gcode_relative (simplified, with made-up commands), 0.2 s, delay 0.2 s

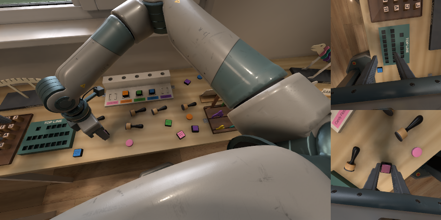R 391 152 47, 0 0 -100, -91 -40 0, 32. L 441 401 186, 0 -1 -100, 98 -17 0, 50. Base. Camera 118 -21 547, 49 -19 -85, -35 -94 0

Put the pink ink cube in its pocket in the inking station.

T1 G91 G1 X53.4 Y-14.5 Z-1.1 A-0.2 B-0.1 C-9.3 S27.1
